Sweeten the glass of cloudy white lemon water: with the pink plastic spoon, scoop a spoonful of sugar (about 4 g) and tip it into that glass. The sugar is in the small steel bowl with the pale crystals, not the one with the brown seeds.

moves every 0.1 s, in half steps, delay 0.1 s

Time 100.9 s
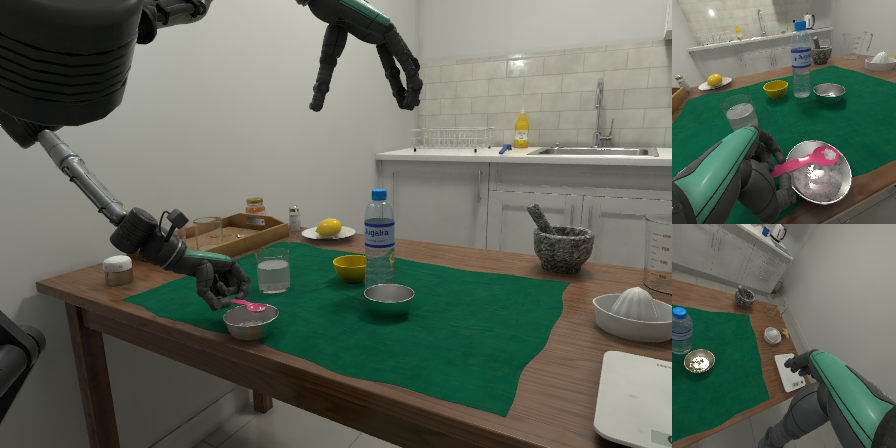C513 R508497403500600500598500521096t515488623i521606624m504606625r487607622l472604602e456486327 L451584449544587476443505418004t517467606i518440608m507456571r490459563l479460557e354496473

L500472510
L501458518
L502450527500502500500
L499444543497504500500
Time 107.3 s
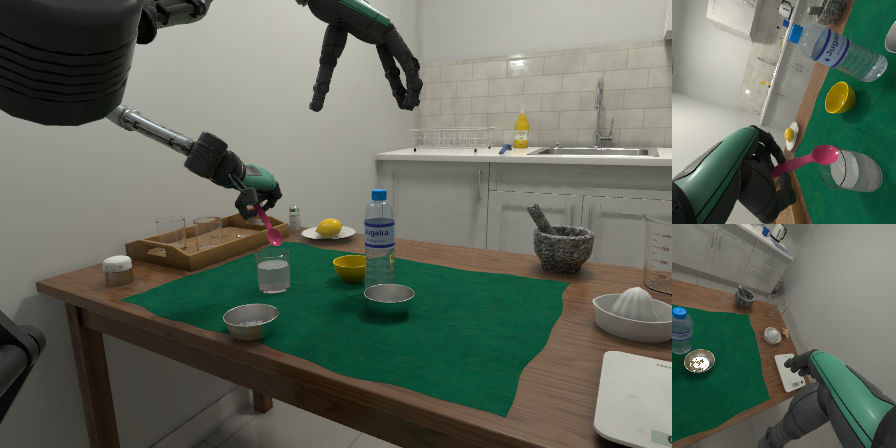C513 R508497403500600500598500521096t515488623i521606624m504606625r487607622l472604602e456486327 L459549485485583553426527438004t517467606i518440608m507456571r490459563l479460557e375486480

L531518402474502485500
L533520404474500485500
L537524407474500485500e530536475
L543528409474502487500
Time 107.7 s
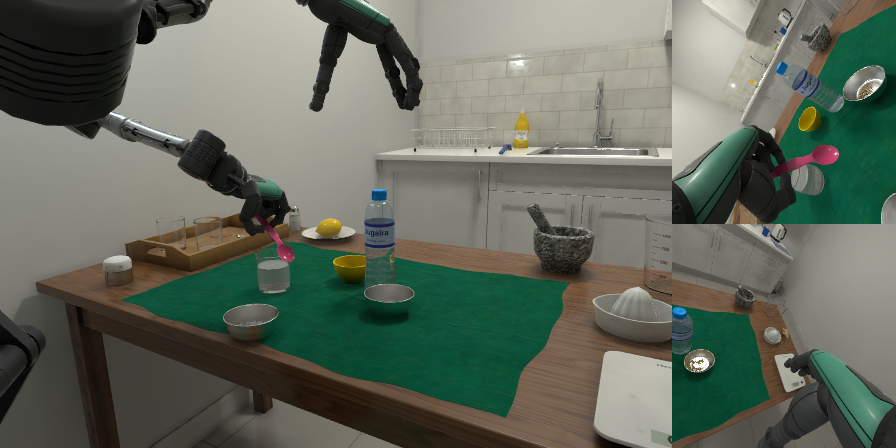C513 R508497403500600500598500521096t515488623i521606624m504606625r487607622l472604602e456486327 L467554464496593536429522433004t517467606i518440608m507456571r490459563l479460557e381494475

L548530413474502487500
L551532416476502486500
L554532418476502486500
L557532421476502486500
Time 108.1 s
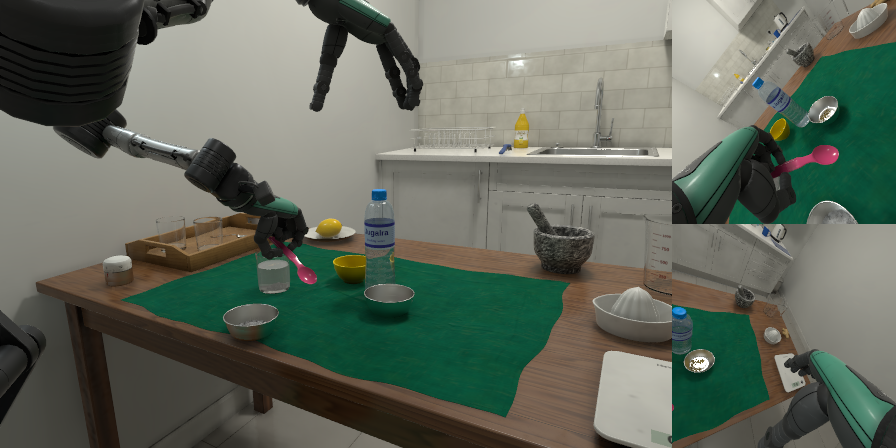C513 R508497403500600500598500521096t515488623i521606624m504606625r487607622l472604602e456486327 L477561447504598521430517431004t517467606i518440608m507456571r490459563l479460557e386501469

L561534423476502486500e536528457
L563536427476502486500
L566538430476502486500
L568540434477502487500
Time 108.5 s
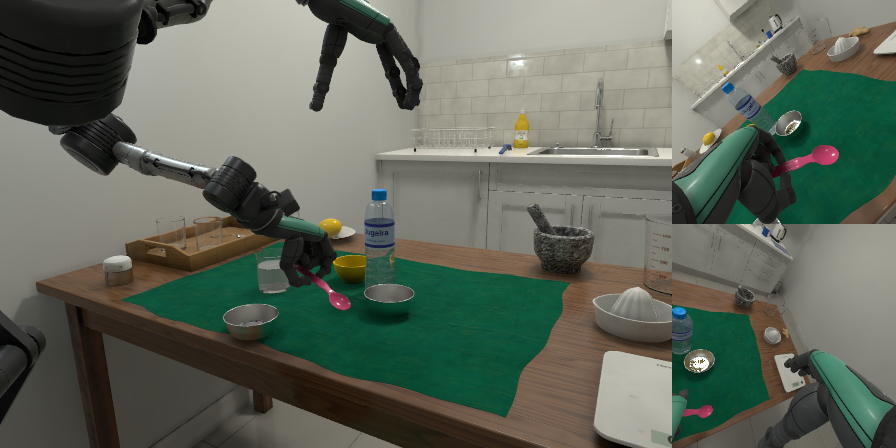C513 R508497403500600500598500521096t515488623i521606624m504606625r487607622l472604602e456486327 L491568430514599503430512429004t517467606i518440608m507456571r490459563l479460557e394508459

L571542436477502487500
L572542437477502487500
L572544437479502488500e546508435
L568544439480500487500e549502432
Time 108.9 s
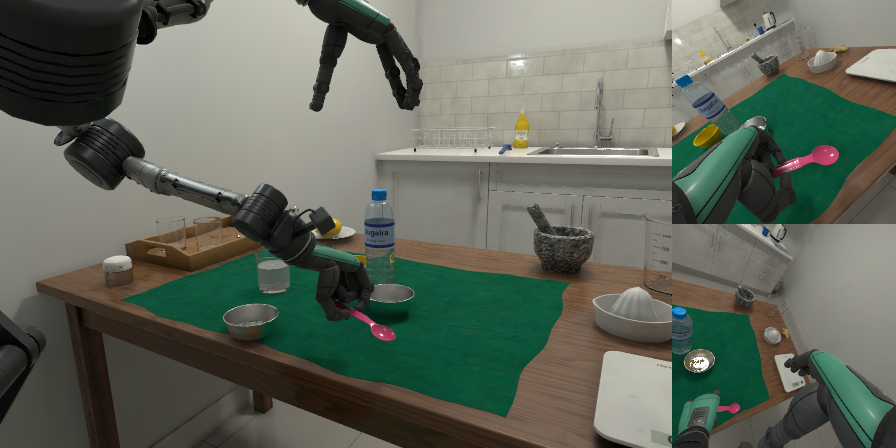C513 R508497403500600500598500521096t515488623i521606624m504606625r487607622l472604602e456486327 L508579413523596484430505429004t517467606i518440608m507456571r490459563l479460557e405513442

L562544447481500488500
L549544457485500490500
L530540475491500495500
L513536490497500498500
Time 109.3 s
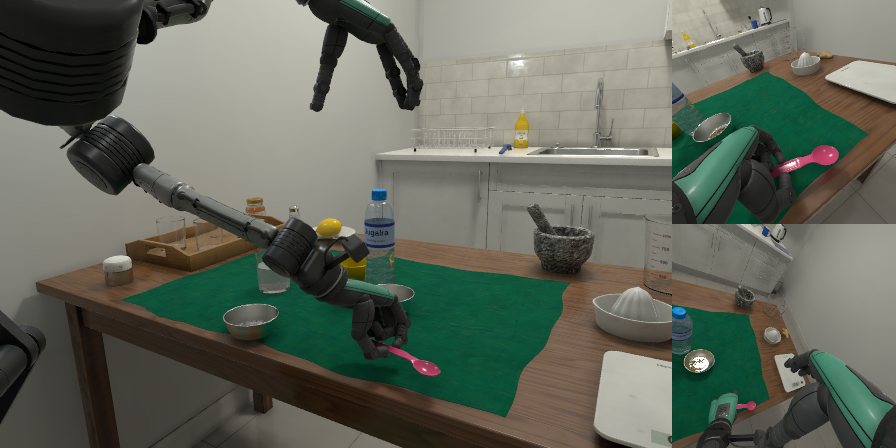C513 R508497403500600500598500521096t515488623i521606624m504606625r487607622l472604602e456486327 L519588403529592473430501429004t517467606i518440608m507456571r490459563l479460557e414512428

L503530500
L499522502
L499512502
hold
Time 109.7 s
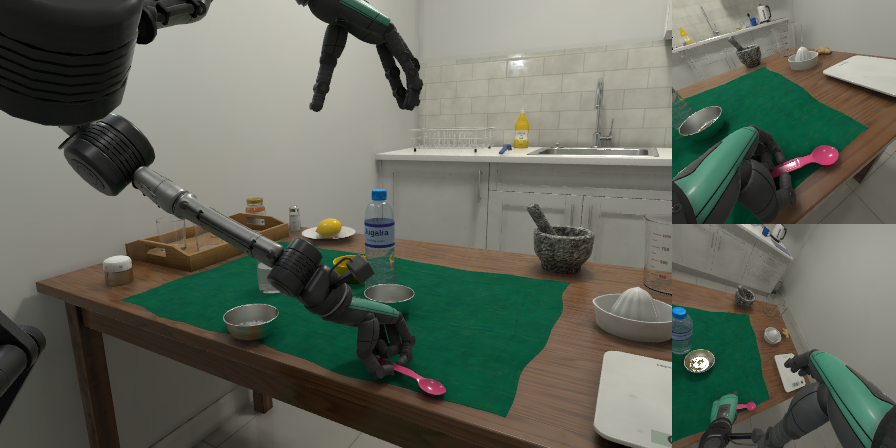C513 R508497403500600500598500521096t515488623i521606624m504606625r487607622l472604602e456486327 L520592403529592473430501428004t517467606i518440608m507456571r490459563l479460557e415512424

hold
hold
Li500501500
Lt500499500i500501500
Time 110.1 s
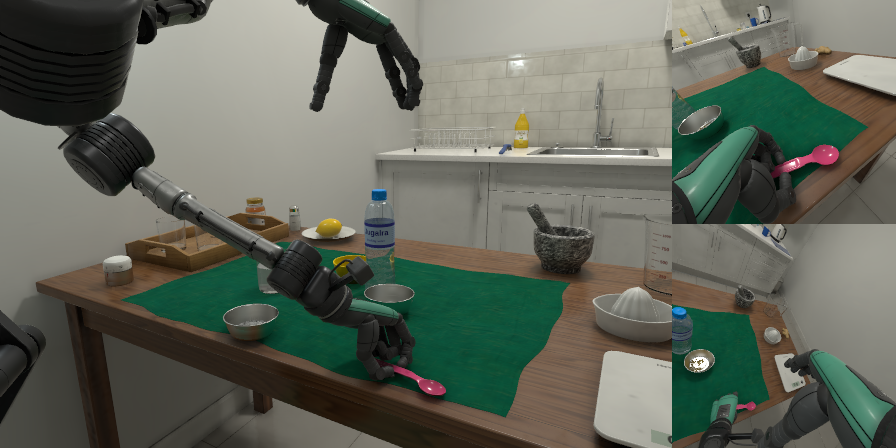C513 R508497403500600500598500521096t515488623i521606624m504606625r487607622l472604602e456486327 L520593403529592473430501428004t517467606i518440608m507456571r490459563l479460557e415512423

Lt500501500i500499500
Lt500502500i500498499
Lt500503500i500497499
Lt500503500i500497500
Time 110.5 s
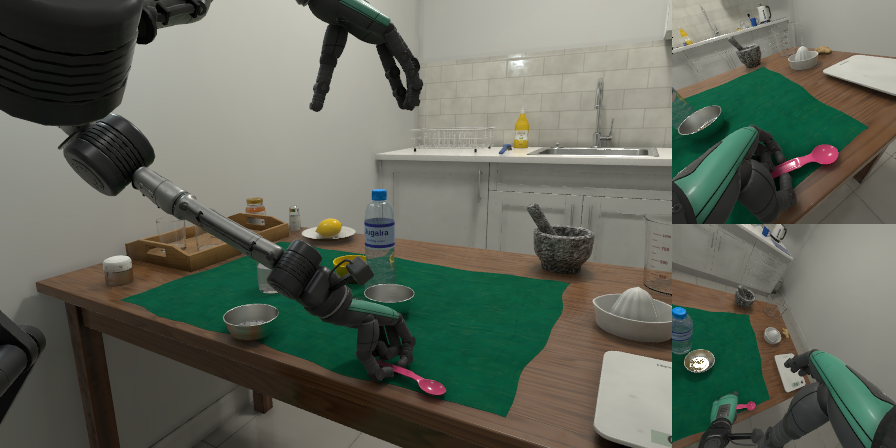C513 R508497403500600500598500521096t515488623i521606624m504606625r487607622l472604602e456486327 L520593403529592473430502428006t517469606i518439608m507456571r490459563l479460557e415512423

Lt500504500i499495500m500500501r500500501l500500501
Lm500500502r500500502l500500502
Lm500500502
Lm500500502
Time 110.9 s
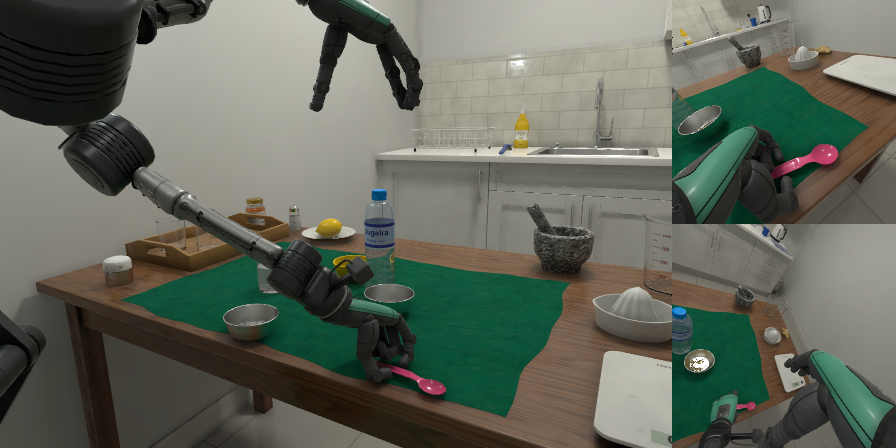C513 R508497403500600500598500521096t515488623i521606624m504606625r487607622l472604602e456486327 L520593403529592473430502428013t517473606i517433608m507456573r490459565l478460558e415512423

Lr500501501l500501501
hold
hold
L500484500t499505501i499495500
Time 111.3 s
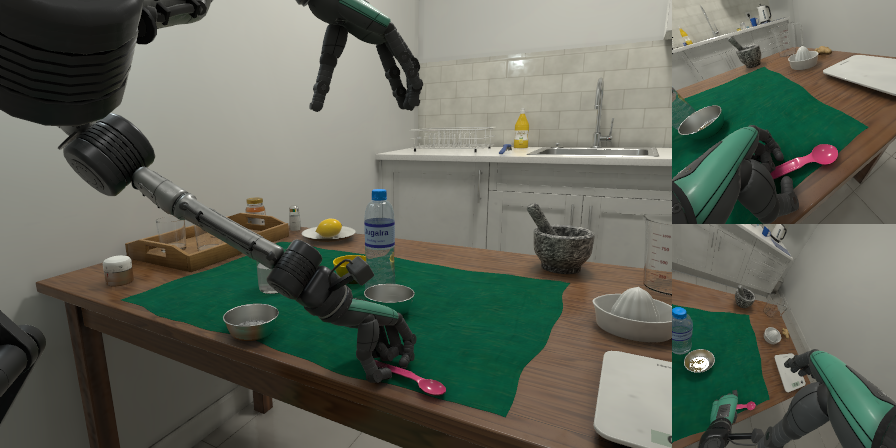C513 R508497403500600500598500521096t515488623i521606624m504606625r487607622l472604602e456486327 L520593403529592473430502428014t517473606i517433608m507456574r490460566l478461559e415512423

L500468500t498510501i499489500l501500500
L499456502t497513506i498485507
L493448502t498515513i498483516
L482438501t499516515i499486515e478502551
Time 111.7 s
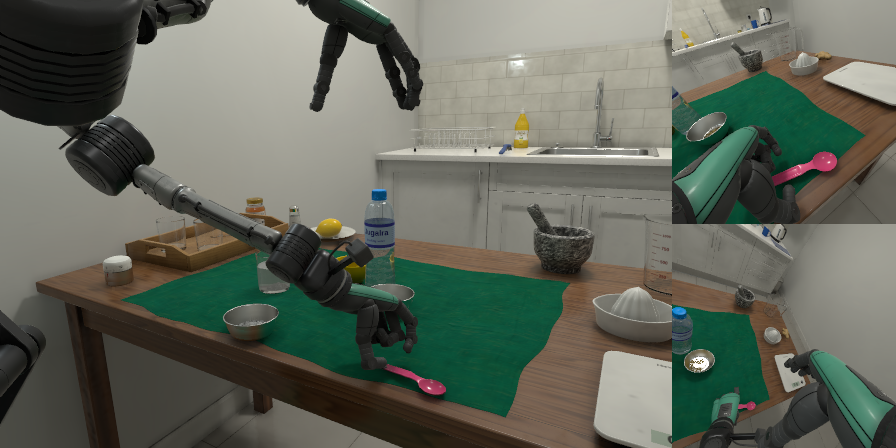C513 R508497403500600500598500521096t515488623i521606624m504606625r487607622l472604602e456486327 L520586403529592473430502428032t515485611i515419613m507456574r490460566l479461559e414513428

L468432502t500518511i500484508e470502558
L459430503t503517504i501485501e464502558
L455430503t501512500i500489499e464498553
L459436503t500507499
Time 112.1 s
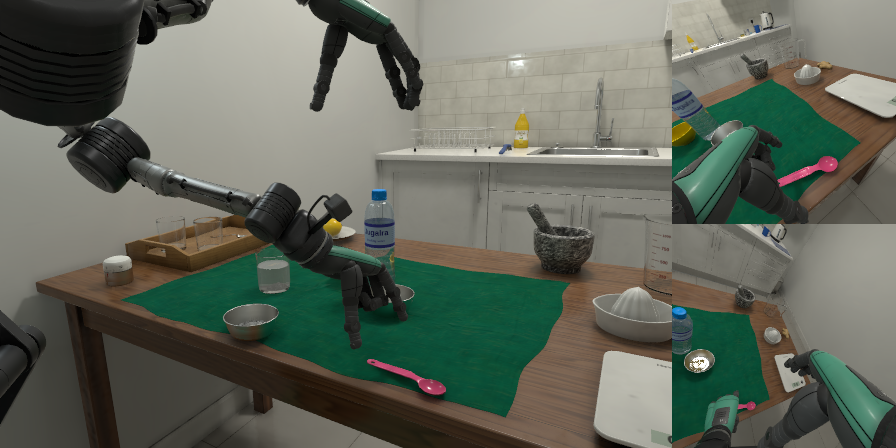C513 R508497403500600500598501521096t515488623i521606624m504606625r487607622l472604602e456486327 L512571404529592473430502429066t516507624i515397625m507456574r490460566l479461559e407513439

L465446503i500499500
L476462501
L484476500
L492488501500500500500
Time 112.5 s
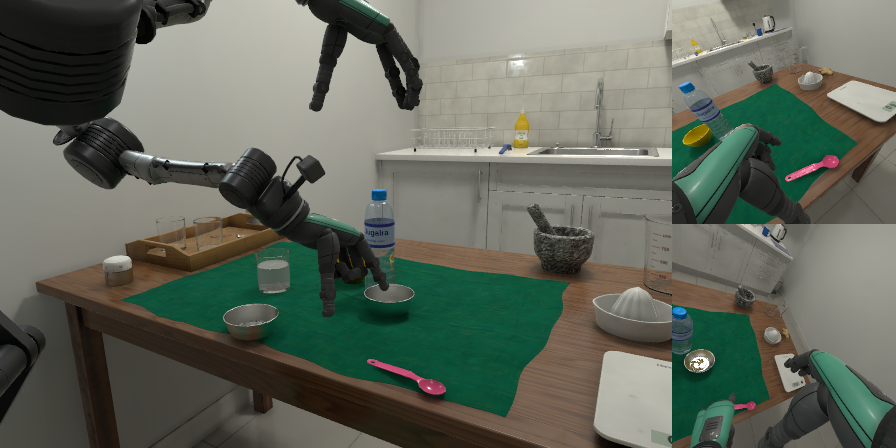C513 R508497403500600500598500521096t515488623i521606624m504606625r487607622l472604602e456486327 L505561404529592473430502429071t515512623i515395624m507456574r490460566l479461559e402513446

hold
hold
hold
hold
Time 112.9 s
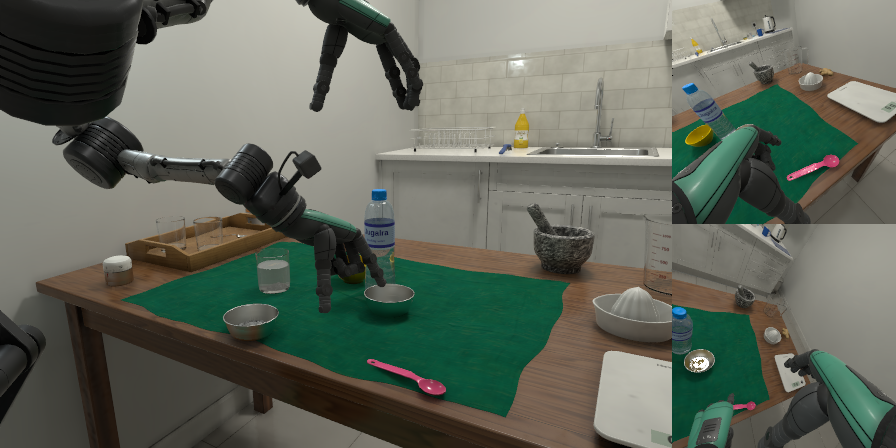C513 R508497403500600500598500521096t515488623i521606624m504606625r487607622l472604602e456486327 L505560404529592473430502429071t515512623i515395624m507456574r490460566l479461559e401513447

hold
hold
hold
hold
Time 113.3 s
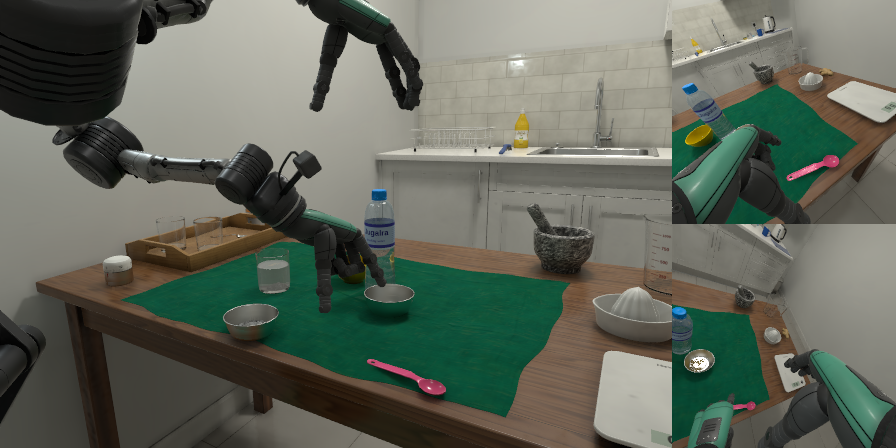C513 R508497403500600500598500521096t515488623i521606624m504606625r487607622l472604602e456486327 L505560404529592473430502429071t515512623i515395624m507456574r490460566l479461559e401513447

hold
hold
hold
hold
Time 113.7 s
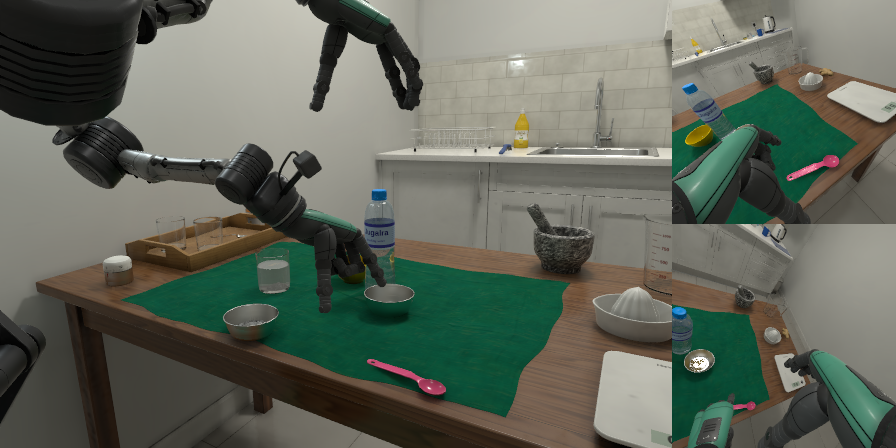C513 R508497403500600500598500521096t515488623i521606624m504606625r487607622l472604602e456486327 L505560404529592473430502429071t515512623i515395624m507456574r490460566l479461559e401513447

hold
hold
hold
hold
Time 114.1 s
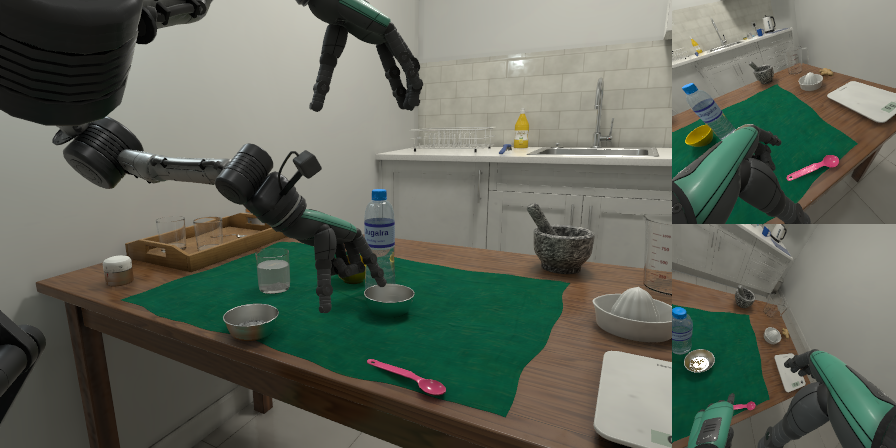C513 R508497403500600500598500521096t515488623i521606624m504606625r487607622l472604602e456486327 L505560404529592473430502429071t515512623i515395624m507456574r490460566l479461559e401513447

hold
hold
hold
hold
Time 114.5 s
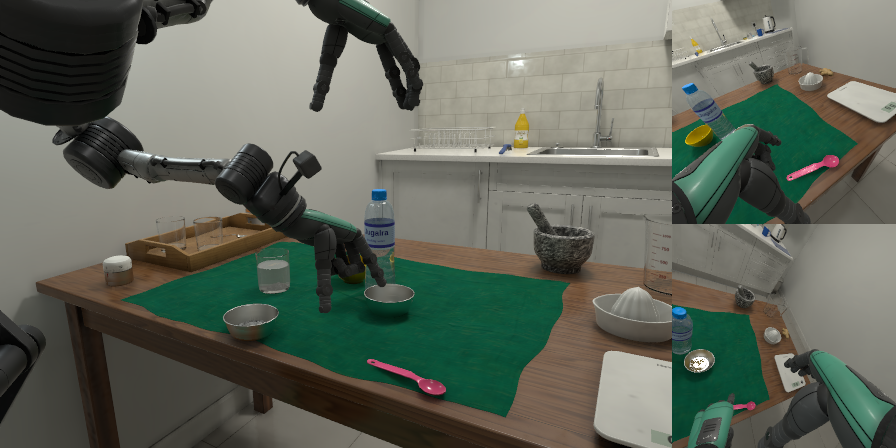C513 R508497403500600500598500521096t515488623i521606624m504606625r487607622l472604602e456486327 L505560404529592473430502429071t515512623i515395624m507456574r490460566l479461559e401513447

hold
hold
hold
hold
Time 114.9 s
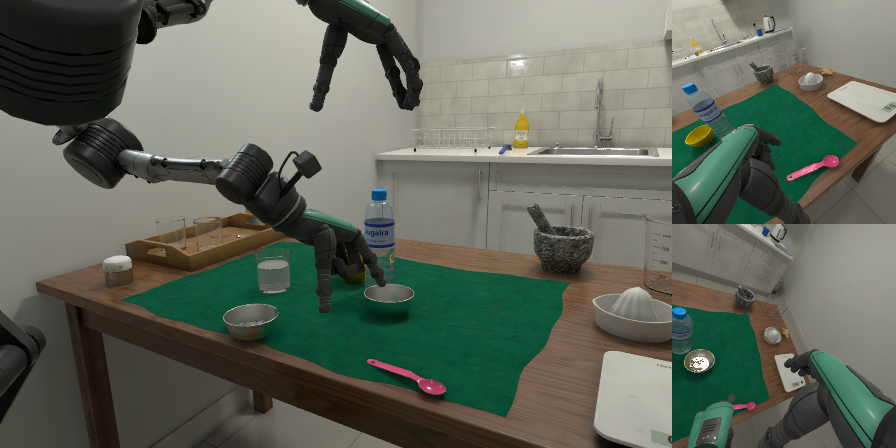C513 R508497403500600500598500521096t515488623i521606624m504606625r487607622l472604602e456486327 L505560404529592473430502429071t515512623i515395624m507456574r490460566l479461559e401513447

hold
hold
hold
hold
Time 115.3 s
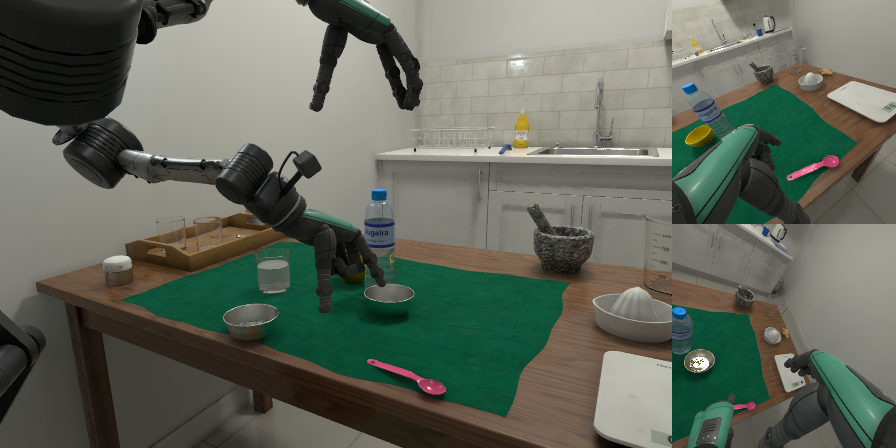C513 R508497403500600500598500521096t515488623i521606624m504606625r487607622l472604602e456486327 L505560404529592473430502429071t515512623i515395624m507456574r490460566l479461559e401513447

hold
hold
hold
hold
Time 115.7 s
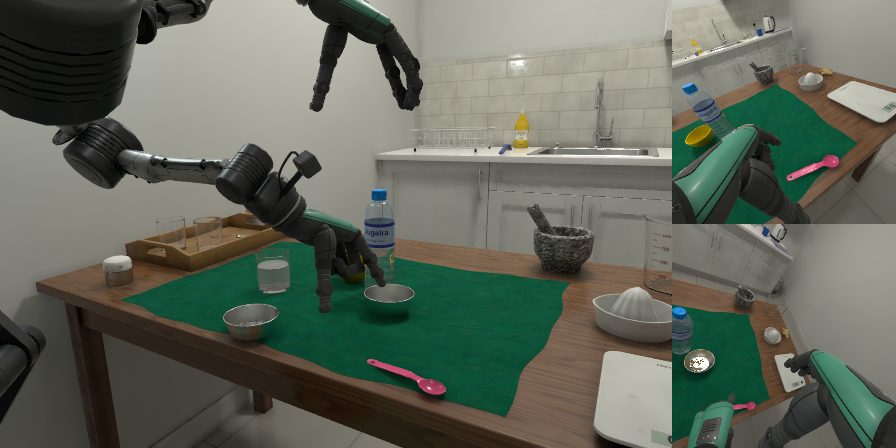C513 R508497403500600500598500521096t515488623i521606624m504606625r487607622l472604602e456486327 L505560404529592473430502429071t515512623i515395624m507456574r490460566l479461559e401513447

hold
hold
hold
hold
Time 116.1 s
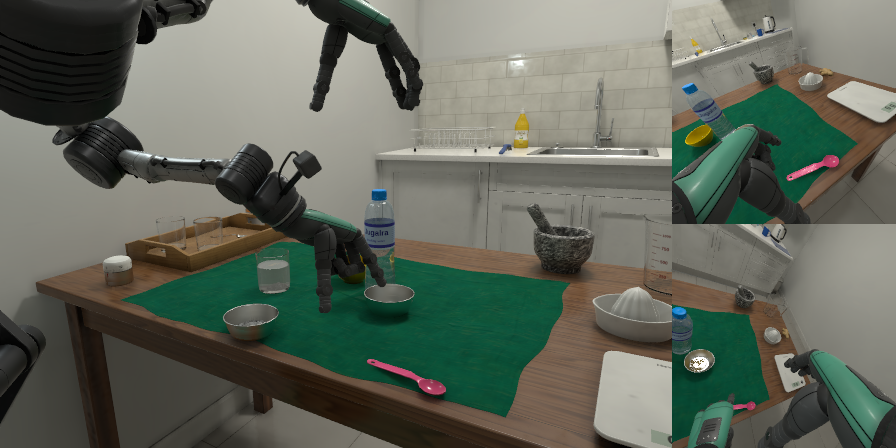C513 R508497403500600500598500521096t515488623i521606624m504606625r487607622l472604602e456486327 L505560404529592473430502429071t515512623i515395624m507456574r490460566l479461559e401513447

hold
hold
hold
hold
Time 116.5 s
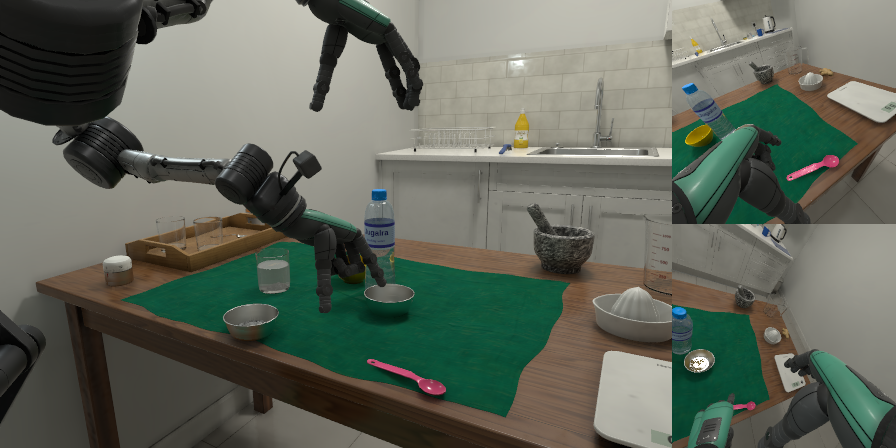C513 R508497403500600500598500521096t515488623i521606624m504606625r487607622l472604602e456486327 L505560404529592473430502429071t515512623i515395624m507456574r490460566l479461559e401513447

hold
hold
hold
hold
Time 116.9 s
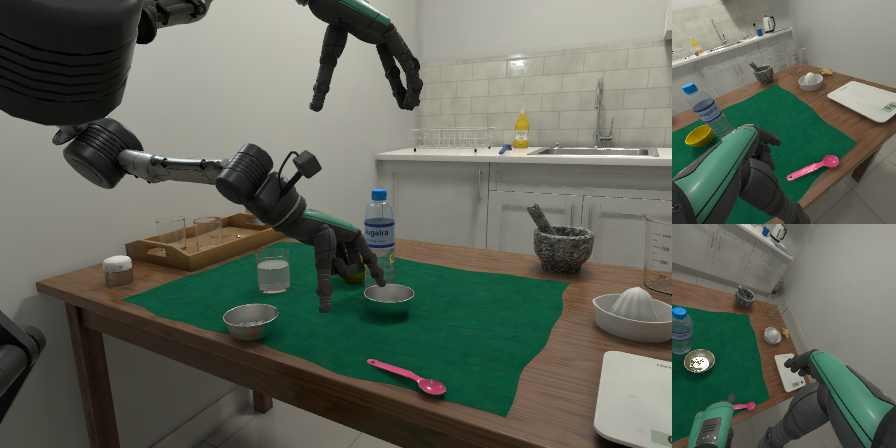C513 R508497403500600500598500521096t515488623i521606624m504606625r487607622l472604602e456486327 L505560404529592473430502429071t515512623i515395624m507456574r490460566l479461559e401513447

hold
hold
hold
hold
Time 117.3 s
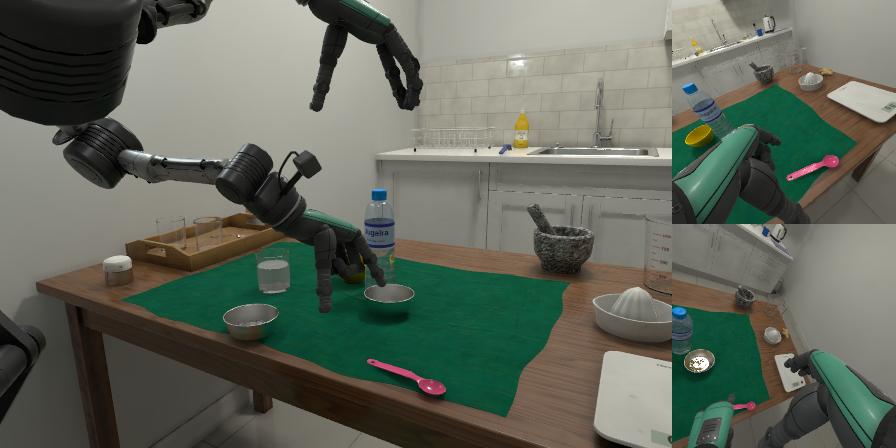C513 R508497403500600500598500521096t515488623i521606624m504606625r487607622l472604602e456486327 L505560404529592473430502429071t515512623i515395624m507456574r490460566l479461559e401513447

done
